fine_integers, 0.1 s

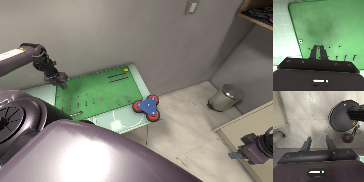R 370 -289 974, 0 1 -100, -82 57 0, 50. L 262 694 887, 1 0 -100, 65 -76 1, 12. Base. Head 30 54. Camera 116 39 1475, 51 29 -81, 50 -87 0
37012,-28859,97444,-14519,27824,76,5017,26235,69430,88665,29431,10962,192,1204,0,0,0,5248,9428

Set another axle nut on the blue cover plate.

37051,-28863,97429,-14518,27817,110,5017,28140,65056,89912,28512,13140,4,35,1,-8,-2,5231,9418
